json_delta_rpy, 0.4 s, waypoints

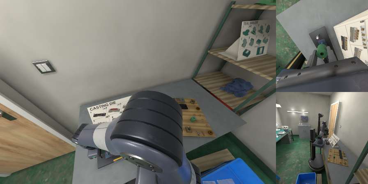R 127 397 161, 0 -1 -100, 93 36 0, 33. Base. Head 9 45. Camera 20 168 765, 70 11 -71, 16 -99 0

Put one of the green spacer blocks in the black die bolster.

{"arm": {"position": {"x": -22.1, "y": 29.1, "z": -19.5}, "rotation": {"roll": 0.3, "pitch": 0.3, "yaw": -0.1}, "grip": 0.00}, "base": {"forward": -0.1, "left": 0.0, "turn_left": 0.0}}
